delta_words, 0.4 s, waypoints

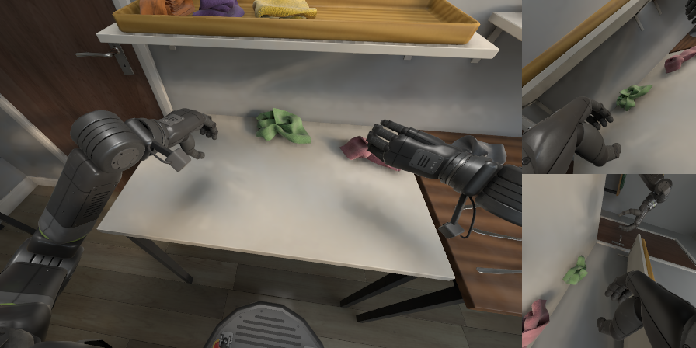R 281 332 355, 11 37 92, -98 -12 16, 40, tips 15 19 124, 21 74 125, 4 74 125, -13 75 121, -27 76 110. L -138 354 377, 16 93 33, -41 37 -83, 40, tips 15 -19 124, 21 -74 125, 4 -74 125, -13 -75 122, -28 -77 109. Base. Head 8 46. Camera 536, -1 78 62, 100 1 0

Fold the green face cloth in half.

R left 17 down 19 near 20 tipnear 20 cw 7 tipleft 27 open 1t500500500i500500500m500500500r500500500l500500500 L right 0 open 1t500500500i500500500m500500500r500500500l500500500 B500500500 E501500
